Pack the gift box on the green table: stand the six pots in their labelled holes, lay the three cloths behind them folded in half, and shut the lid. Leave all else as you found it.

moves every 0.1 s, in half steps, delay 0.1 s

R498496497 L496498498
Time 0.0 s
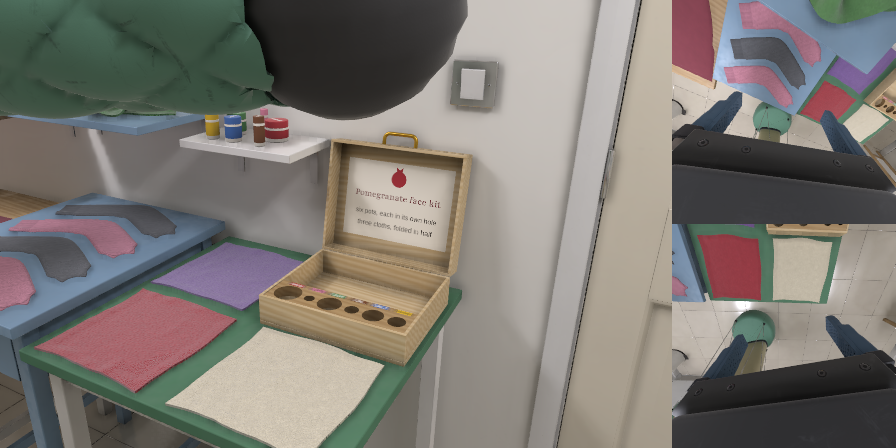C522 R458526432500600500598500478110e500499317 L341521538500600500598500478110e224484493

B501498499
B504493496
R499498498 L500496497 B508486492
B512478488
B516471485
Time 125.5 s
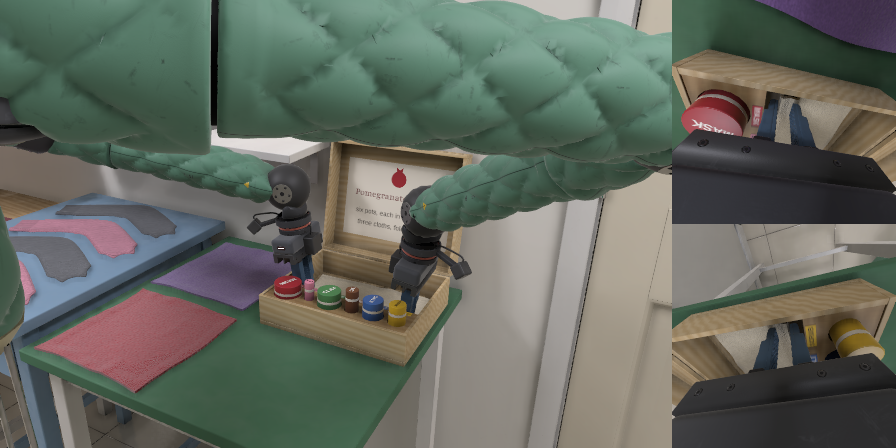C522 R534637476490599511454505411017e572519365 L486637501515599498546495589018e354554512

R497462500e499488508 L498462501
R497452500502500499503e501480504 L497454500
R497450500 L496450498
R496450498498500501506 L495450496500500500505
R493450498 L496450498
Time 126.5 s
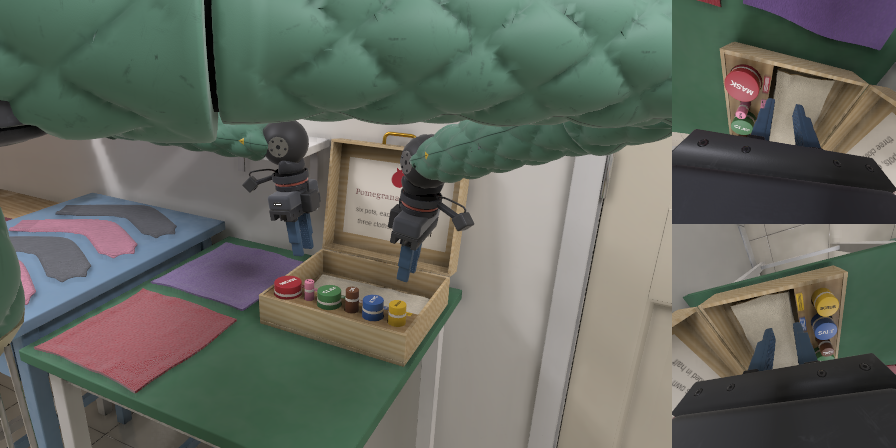C522 R532614475490599510454504411026e574509359 L485614501515599498546495589027e352544516

R497488500 L498490497
hold
hold
hold
hold
hold
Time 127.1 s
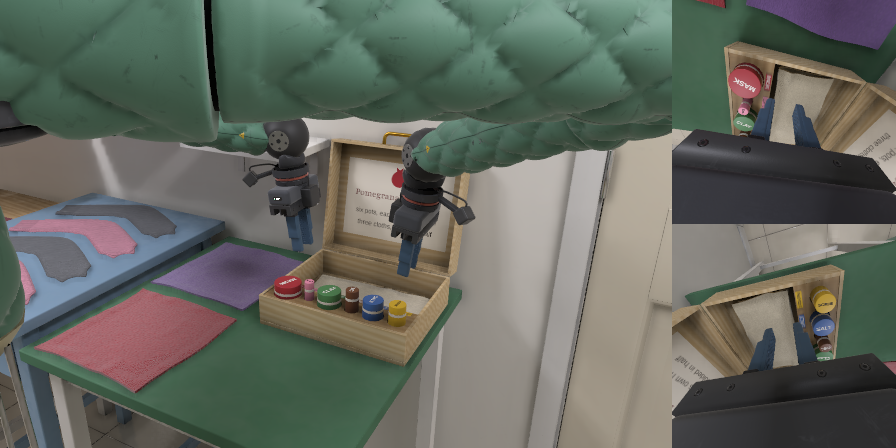C522 R532613475489599509454503411026e574508359 L485613500514599497546496589027e352543516

R496496498
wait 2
R480496488500500500503e497502512 L480496488500500500503
R460494475500500500504e497500510 L460496475500500500504
R439494461498500501500e500502503 L438496462498500501500
R424496451498500501503e500506503 L422496452498500501503e450504504
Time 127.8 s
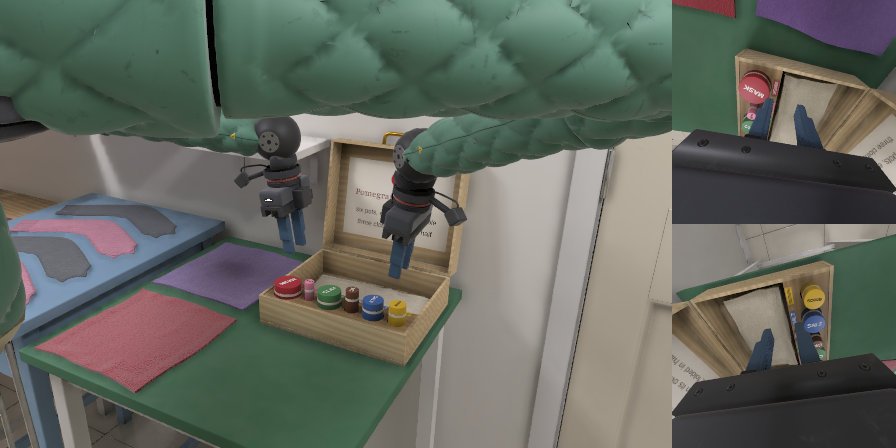C522 R527612472489599509454503411030e575507358 L479613497514599497546497589031e348542516

R418496447497500500500e498506504 L418496447496500501500e444502503
R418494447496502501500e497506510 L418492447
R419498451e497512512 L419500451497500502500
R417502458497500502500e496512521 L418502460
R412510475e492514542 L413508476
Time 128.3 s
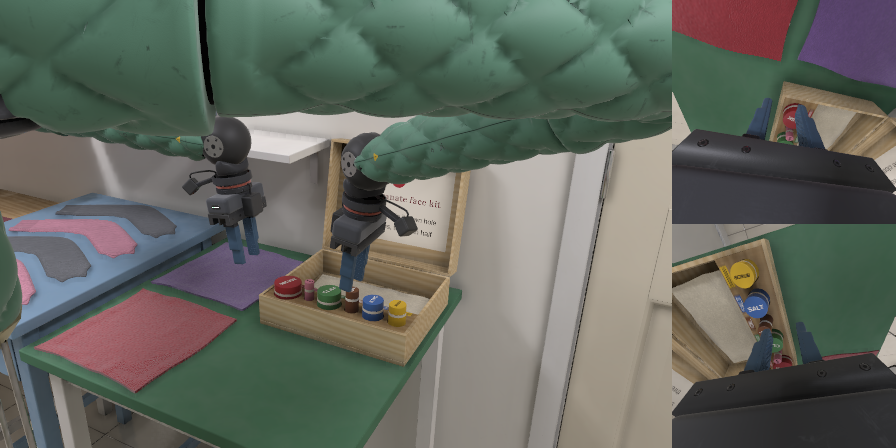C522 R505612458488599507454501411033e575508357 L457612484513599495546499589034e331542517

R407512491500500500503e485516562 L408514493498500501503
R403516499500500500500e479520574 L404518501
R406518500500500500504 L407518501500500500504
R404520497 L406518500
R404518497 L406518500
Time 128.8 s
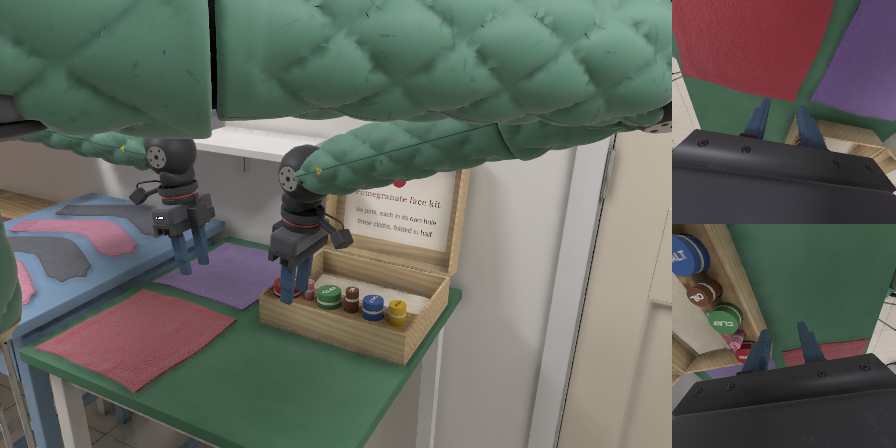C522 R481617457488599507454500411037e571512371 L433617482512599494546499589038e308542515

R408516498e467526579 L409518500
R408518498 L408520498
R406518500 L407518501
R408520498498500501503 L410518502498500501503
R413526499e454538571 L413526499e425486469
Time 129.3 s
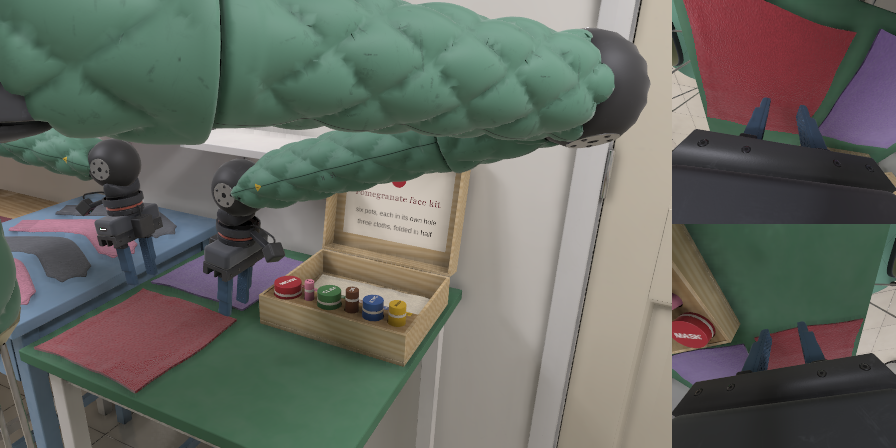C522 R455622457488599506454500411037e562520391 L408622483513599494546499589038e282540507

R419536500e453542567 L419536500e434492468
R432552500e455552556 L434552500e451502472
R444564500e458558543 L447564501e467512477
R464552500e469546529 L466552501e481512485
R479530499e481526515 L479530499e492508493
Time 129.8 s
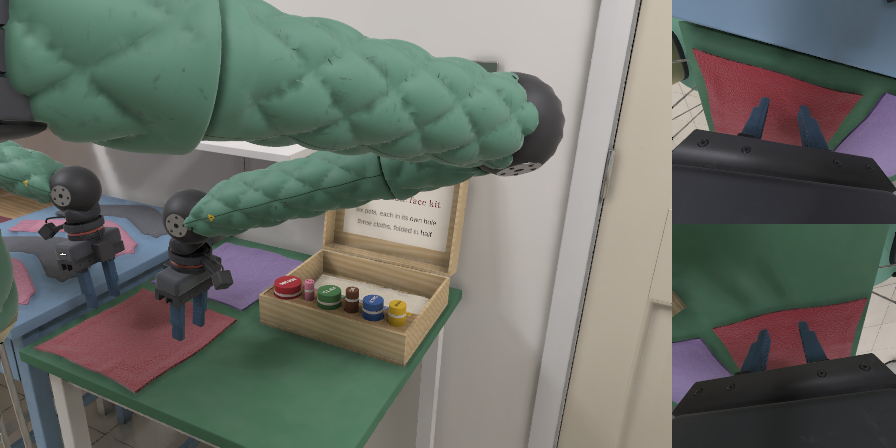C522 R436636458488599505454499411040e550533407 L389636484512599493546500589041e265539498

hold
R498500497 L498500497
hold
L500498497
hold
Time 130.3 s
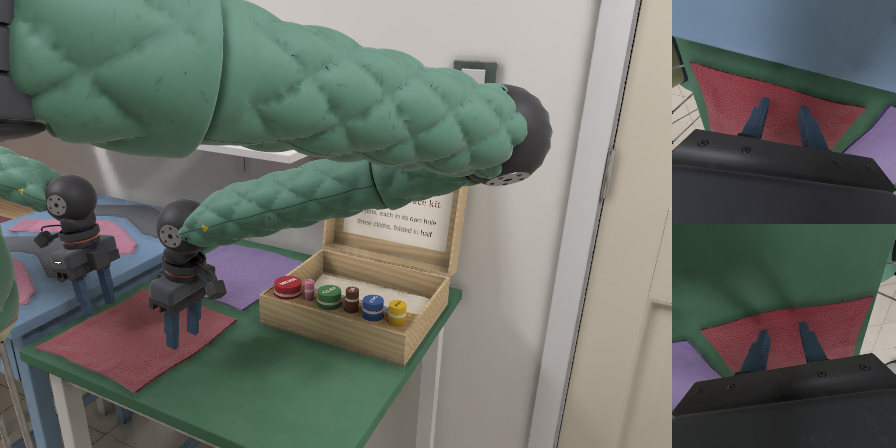C522 R434639458488599506454500411040e548536409 L388639484512599494546500589041e263540497

hold
R503498498 L502498496
R506498498 L505496496
L505496496
hold
R500498497
hold
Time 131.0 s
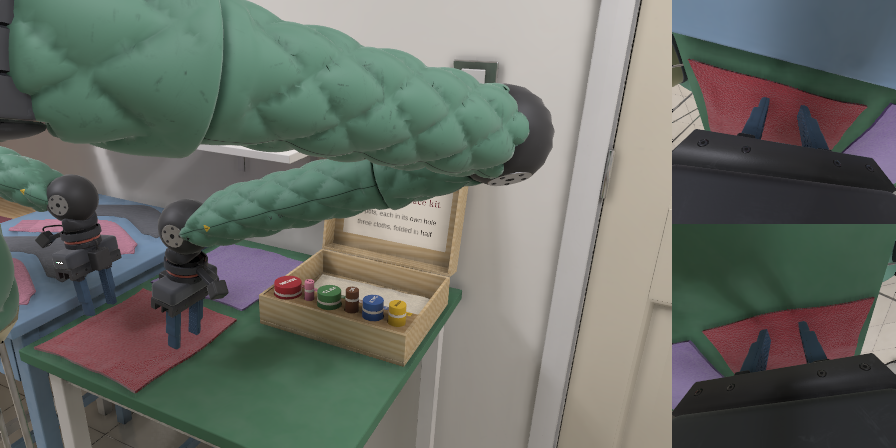C522 R435639458488599506454500411040e548536408 L388639484512599494546500589041e264540497

R500500497 L500500497
R500504497 L500502497
R500508497 L500508497
R500512497503500500500 L499512498
R500516497 L499516498
R502518496 L500518500
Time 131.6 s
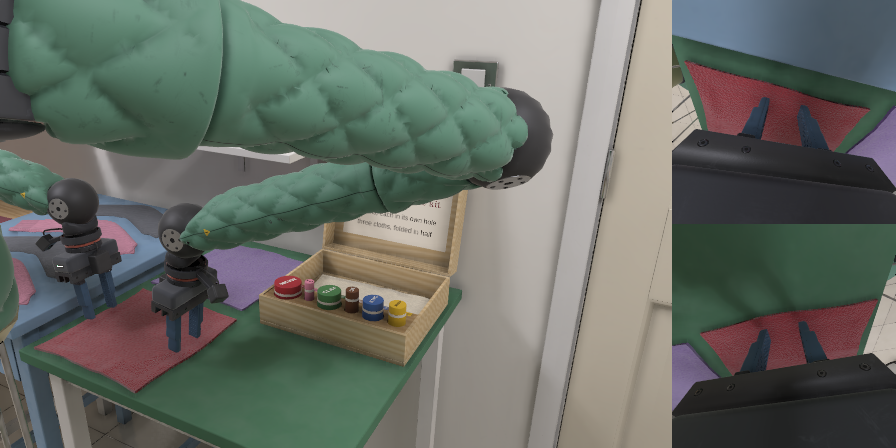C522 R435641458488599507454500411040e548537408 L388641483512599493546500589041e264541497

R502516499500498500500 L500516500
R502510499 L502508499
R500504497500500500497 L502504499502500499497
R500504497500500500509 L502504499502500499496
hold
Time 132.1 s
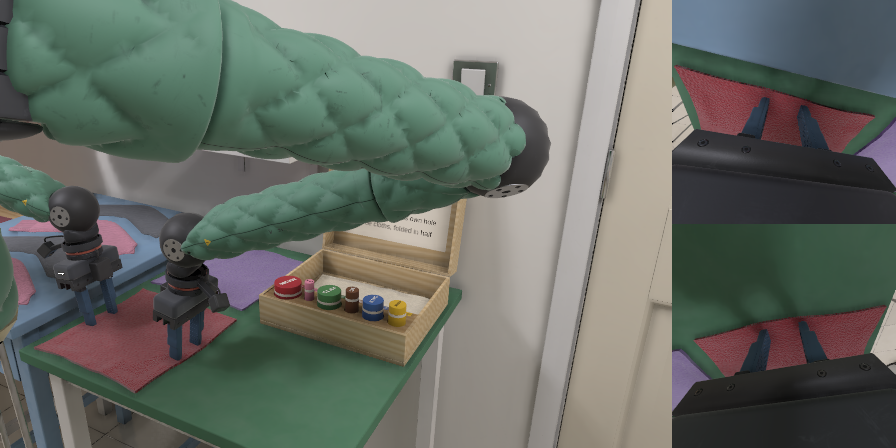C522 R435644458488599507454500411040e548540408 L388644484512599494546500589040e265543497

hold
hold
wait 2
R502502499501500502493 L502502499500500500495
hold
hold
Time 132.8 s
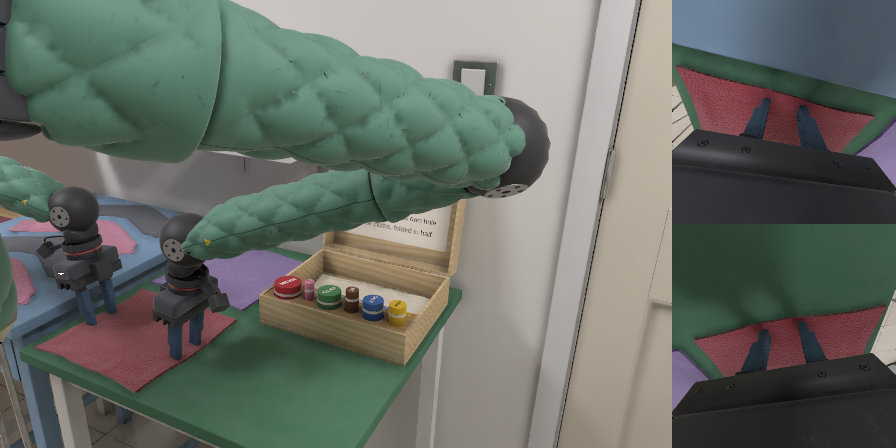C522 R435644458487599506454500411038e548540408 L388644484512599493546500589038e265543497

hold
R500504497500500500493 L500504497502502499492
hold
hold
L500504497500500500500
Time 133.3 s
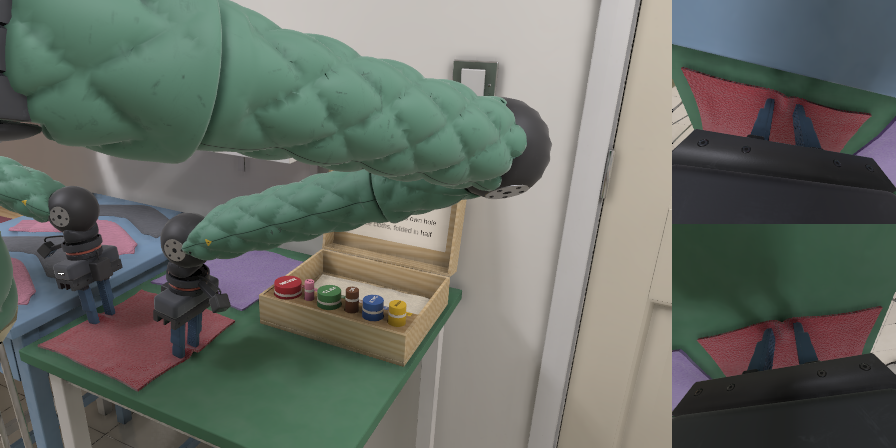C522 R435644458487599507454500411027e548540407 L388644484512599494546500589027e265543497

R500504497500500500492 L500504497500500500493
hold
hold
hold
R500504497500500500493 L500504497500500500492
hold
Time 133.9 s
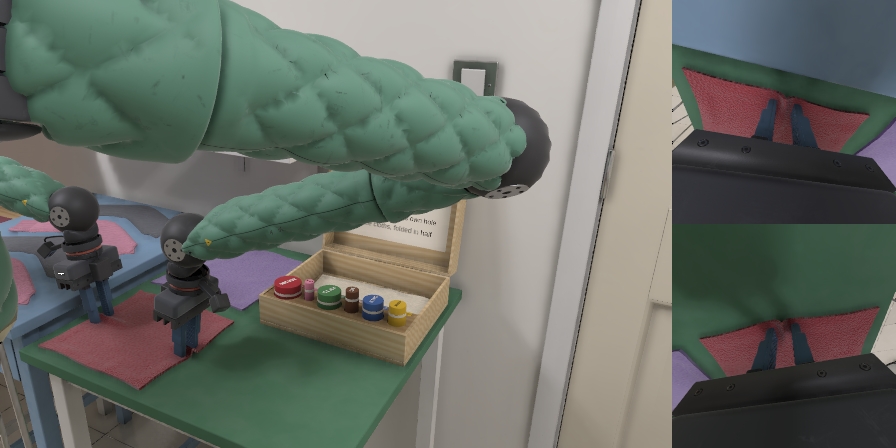C522 R435644458487599507454500411015e548540408 L388644484512599493546500589015e265543497

hold
hold
R500504497500500500492 L500504497500500500492
R500504497500500500492 L500504497500500500492
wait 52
R500488497 L499488498
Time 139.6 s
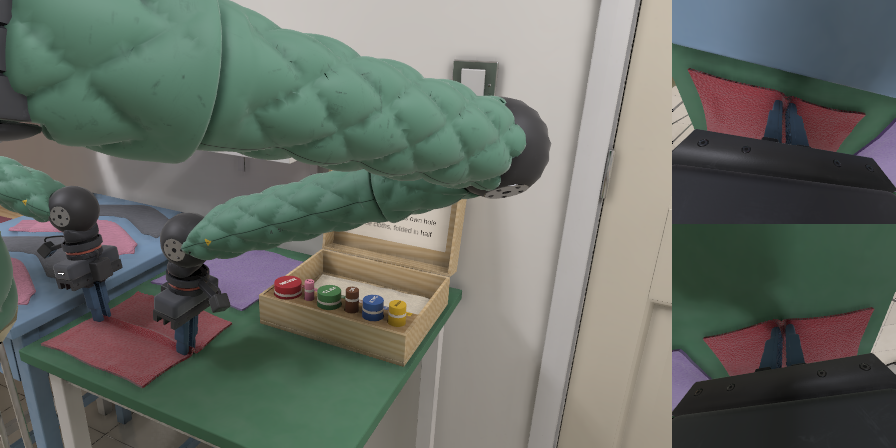C522 R435644458487599506454500411007e548540408 L388644484512599493546500589007e265543497

R500472497e504482505 L499472498
R500450497e506468505 L500450497
R502432496e510460503 L500430497
R502424496e508460501 L502424496
R501428494e508462501 L502428496
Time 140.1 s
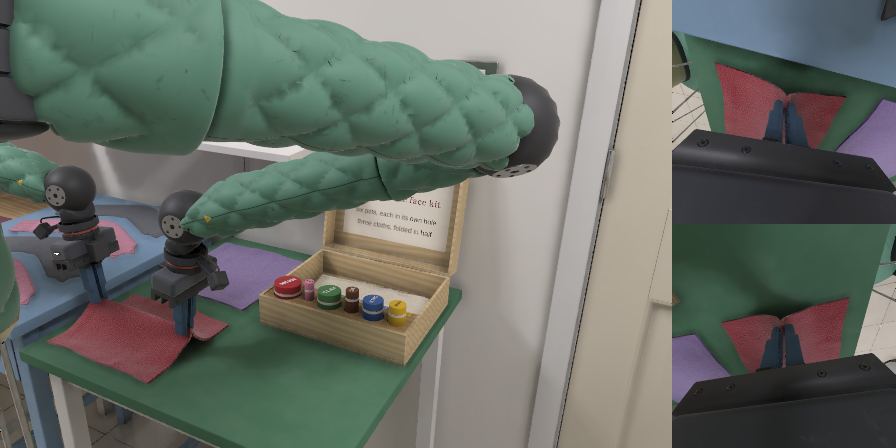C522 R435633458487599507454500411006e549533408 L388633484513599493546500589006e262539497

R500426497e507458502 L500428497
R502428499500500500500e507456502 L502428499
R510430497502500499500e509458495 L510430497503500500500
R519432495503500498500e515460486 L519430495504500499500
R528436494506500498500e522460476 L527434492506500498500
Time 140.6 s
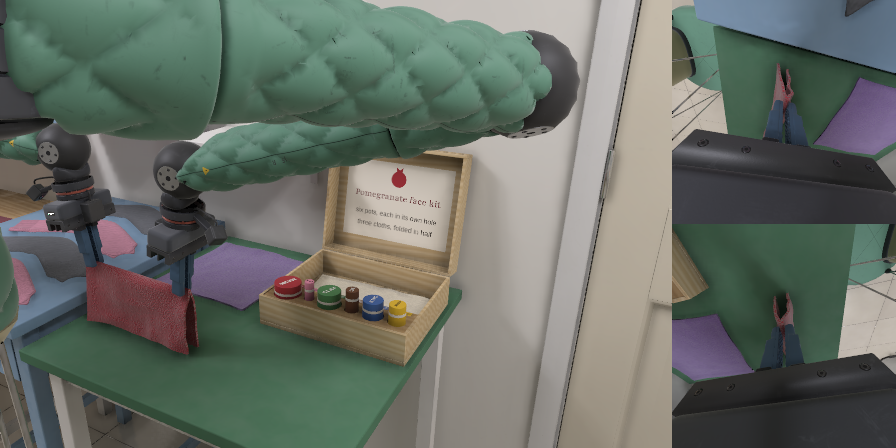C522 R437613458488599508454501411006e553521407 L389614484513599495546499589006e260531497

R535436493506500498500e525454470 L534436491506500498500
R537434492505500496500 L537434492506500498500e532482525
R537438492505500496500 L538438493506500498500
R547456492506500498500 L548456490505500496500
R560478489503500498500 L559476487503500498500
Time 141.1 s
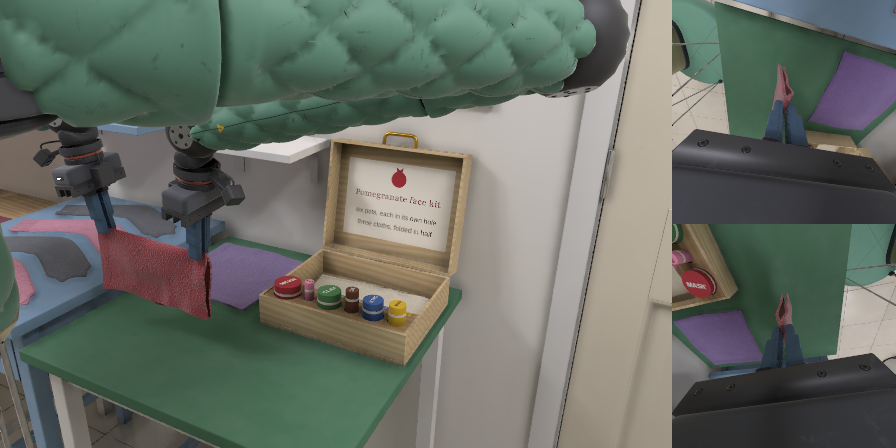C522 R446597456490599513455507411006e559509398 L399597482515599500546493589006e266526502

R570484489503500498500 L569482487504500499500
R571488488503500498500 L571486488504500499500
R572488485503500498500e528486432 L570488486505500496500
R570488486505500496500e527484431 L569486487505500496500e581508529
R569486487e526488429 L569486487e583506529
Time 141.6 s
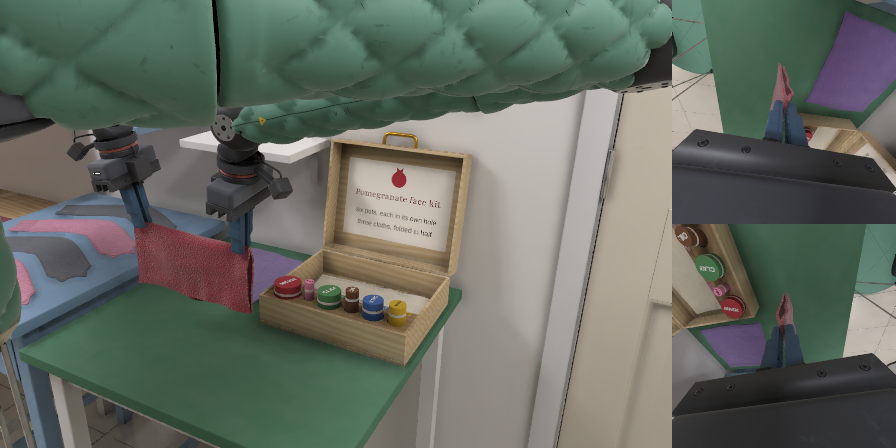C522 R465593454492598516455511411006e568504380 L417593479517598503546489588006e285529511

R569486487503500498500e522492430 L567486486504500499500e581508526
R571486488503500498500e520492428 L570488486506500498500e581510523
R569488487503502498500e517494431 L569488487505500496500e579508517
R570488489505502496500e516492432 L569486487503500498500
R570486489505500496500 L569486487503500498500
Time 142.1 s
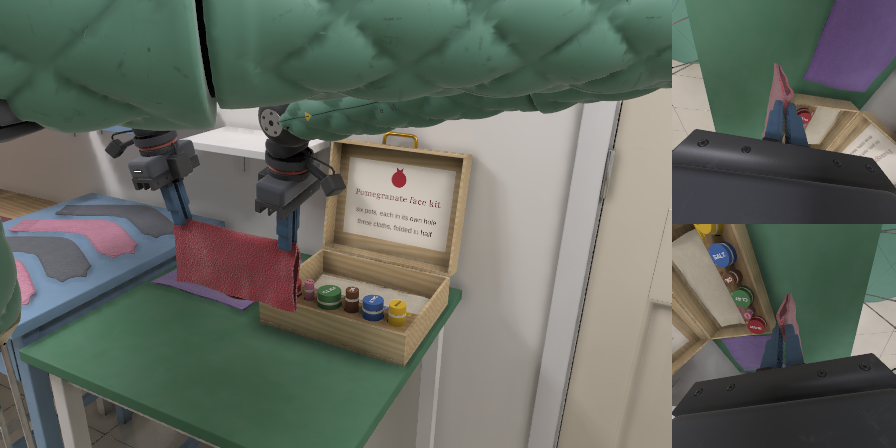C522 R482591451494598519455514412006e574501359 L434591476519598506546485588006e307531517

R569486487503500498500 L569486487505500496500
R567486488503500498500 L567486488
R565488492505500496500 L565488492503500498500
R567488498e503496455 L564490498506500498500
R566490510503500498500e501496469 L565492508
